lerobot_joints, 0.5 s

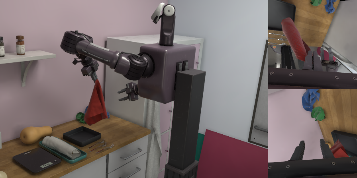R joints 52 56 -112 135 61 -55 -31, 439 -105 1137, 86 20 -47, -51 29 -81, 41. L joints 114 38 -109 99 -59 35 -10, 495 61 1254, -8 -46 -88, 20 -88 44, 2. Torso joints 933. Base. Camera -760 1257 1708, 60 -75 -27, -77 -64 6
{"right_j1.pos": 51.6, "right_j2.pos": 55.5, "right_j3.pos": -112.4, "right_j4.pos": 135.1, "right_j5.pos": 61.3, "right_j6.pos": -55.2, "right_j7.pos": -31.3, "right_grip.pos": 37, "left_j1.pos": 114.5, "left_j2.pos": 38.5, "left_j3.pos": -109.4, "left_j4.pos": 98.6, "left_j5.pos": -58.6, "left_j6.pos": 34.8, "left_j7.pos": -10.4, "left_grip.pos": 2, "t1.pos": 933.0, "forward.pos": 0.0, "left.pos": 0.0, "turn_left.pos": 0.0}

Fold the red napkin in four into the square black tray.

{"right_j1.pos": 51.6, "right_j2.pos": 55.5, "right_j3.pos": -112.4, "right_j4.pos": 135.1, "right_j5.pos": 61.3, "right_j6.pos": -55.2, "right_j7.pos": -31.4, "right_grip.pos": 37, "left_j1.pos": 116.1, "left_j2.pos": 35.0, "left_j3.pos": -112.7, "left_j4.pos": 95.5, "left_j5.pos": -58.0, "left_j6.pos": 39.9, "left_j7.pos": -29.1, "left_grip.pos": 3, "t1.pos": 933.0, "forward.pos": 0.0, "left.pos": 0.0, "turn_left.pos": 0.0}
